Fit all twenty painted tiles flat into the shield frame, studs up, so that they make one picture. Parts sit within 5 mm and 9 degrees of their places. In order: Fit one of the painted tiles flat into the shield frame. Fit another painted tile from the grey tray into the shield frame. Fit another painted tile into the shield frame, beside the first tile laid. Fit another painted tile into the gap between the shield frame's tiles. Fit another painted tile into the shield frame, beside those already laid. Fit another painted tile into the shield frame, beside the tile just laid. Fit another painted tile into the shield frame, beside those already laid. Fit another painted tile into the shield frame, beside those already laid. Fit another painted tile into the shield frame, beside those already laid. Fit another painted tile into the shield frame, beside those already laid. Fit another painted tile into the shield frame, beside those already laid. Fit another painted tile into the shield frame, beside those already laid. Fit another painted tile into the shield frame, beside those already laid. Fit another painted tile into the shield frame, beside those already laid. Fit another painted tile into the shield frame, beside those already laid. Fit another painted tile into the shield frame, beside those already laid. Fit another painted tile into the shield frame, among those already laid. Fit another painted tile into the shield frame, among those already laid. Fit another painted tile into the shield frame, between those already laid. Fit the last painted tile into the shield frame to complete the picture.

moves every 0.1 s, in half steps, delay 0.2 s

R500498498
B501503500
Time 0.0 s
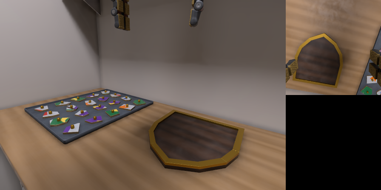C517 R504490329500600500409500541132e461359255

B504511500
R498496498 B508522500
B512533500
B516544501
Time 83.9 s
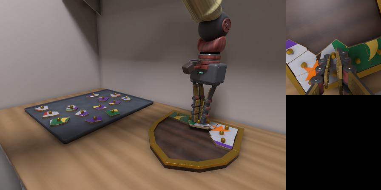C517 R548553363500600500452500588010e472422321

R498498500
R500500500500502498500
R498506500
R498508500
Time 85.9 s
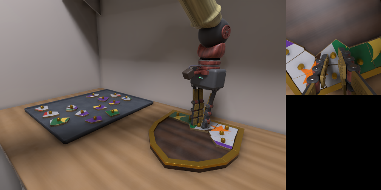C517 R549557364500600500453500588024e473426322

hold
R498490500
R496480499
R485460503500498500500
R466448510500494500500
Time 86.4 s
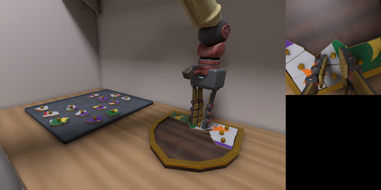C517 R549556364500600500453500588024e473425322

R434448524500488500500
R406460535500482500500
R388478541500480500500
R382490542500478500500
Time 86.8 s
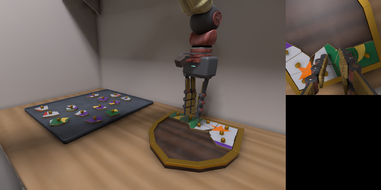C517 R538547368501600500446500584024e466413323

R379498544500478502500
R379498544500478502500
R379496544500478502500
R379496544500478502500
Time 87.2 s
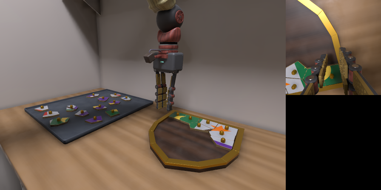C517 R514547377501600500434500575024e454404329

R379496544500478502500
R379498544500478502500
R383502544500478502500
R390508542502478502500
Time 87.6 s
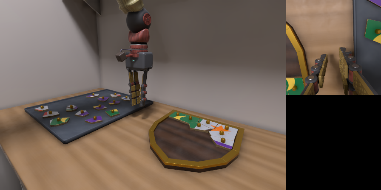C517 R490547386501600500423501564024e441398335

R410520533502482502500
R432528523502488502500
R461524513500494502500
R480514506500496500500
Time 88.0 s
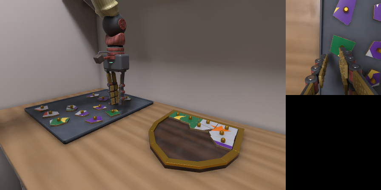C517 R472550393501600500416501554024e434397339

R494504501
hold
hold
hold
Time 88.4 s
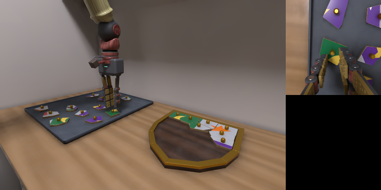C517 R468553395501600500415501552024e432399342

hold
hold
hold
R501498496
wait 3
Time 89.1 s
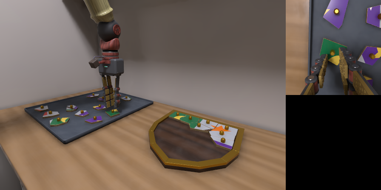C517 R469553395500600500415501552024e432399342

R500502498500502500500
R500508498502504500500
R500516498
R500518498500502500500
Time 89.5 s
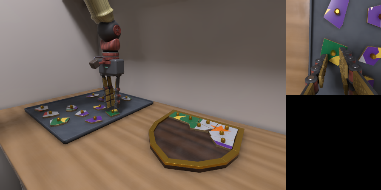C517 R469554395500600500415500553024e432400342

R500514498
R500508500500500500476
hold
hold
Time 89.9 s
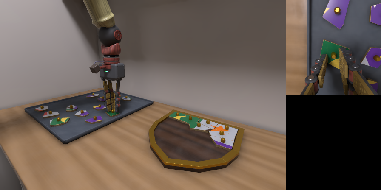C517 R469558395500600500416500554024e433403344

hold
hold
hold
hold
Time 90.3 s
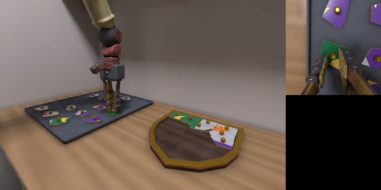C517 R469558394500600500416500554016e433403344

hold
hold
hold
hold
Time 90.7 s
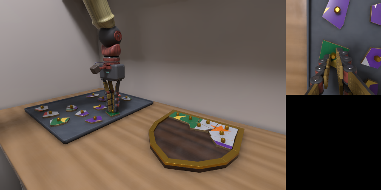C517 R469558395500600500416500554011e433403344

R498490498
R501480496500502500500
R514462492500510500500
R533448486500522500500
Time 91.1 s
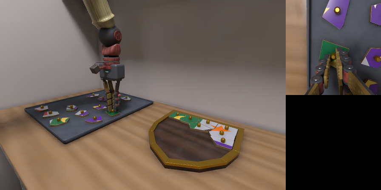C517 R469557394500600500416500554011e433402343

R564450474500542500500
R591464463500560500500
R610480456500570500500
R619490454500574500500
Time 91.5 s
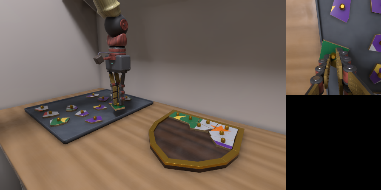C517 R478549391500600500429500570011e435398339

R617498452498576500500
R617498454498578498500
R613502455498576498500
R606506458501570496500
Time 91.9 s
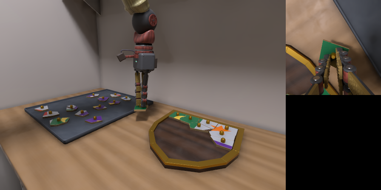C517 R505547381499600500481500598011e450402331

R587518464501558496500
R565526472500544498500
R536524483498526498500
R518514493498512498500
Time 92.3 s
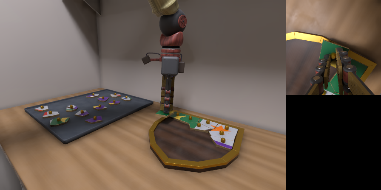C517 R524551373499600500523500597011e460411327

R504502499500504498500
R498498500
R498494500500500498500
hold
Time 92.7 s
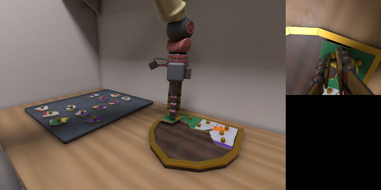C517 R527554373500600500529500596011e462413327

hold
hold
hold
R496496499
R494496499
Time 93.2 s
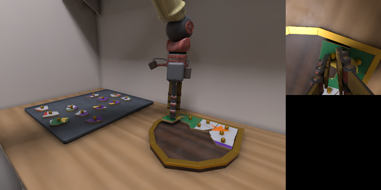C517 R527554373500600500529500596011e462413327

hold
R496494499
hold
hold
hold
